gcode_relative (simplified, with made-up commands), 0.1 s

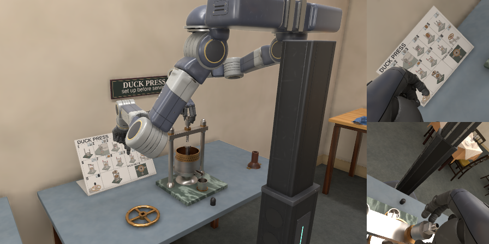R 508 -83 359, 0 1 -100, -99 16 0, 37, tips 16 21 124, 24 72 125, 6 72 126, -10 40 66, -21 39 59. L 500 263 288, 0 0 -100, -95 30 0, 31, tips 15 -15 124, 15 -78 125, 7 -44 74, -10 -40 66, -21 -40 59. Base. Camera -518 770 740, 75 -60 -28, -62 -78 2

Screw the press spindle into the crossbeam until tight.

T1 G91 G1 X1.0 Y0.0 Z-0.8 A0.0 B0.1 C-0.5 S24.6
T1 M100 (thumb) 0.0 9.0 0.0
T1 M100 (index) 0.0 -9.0 0.0
T1 M100 (middle) 0.0 -4.0 0.0
T2 G91 G1 X0.0 Y0.0 Z0.0 A0.0 B0.0 C0.0 S31.4
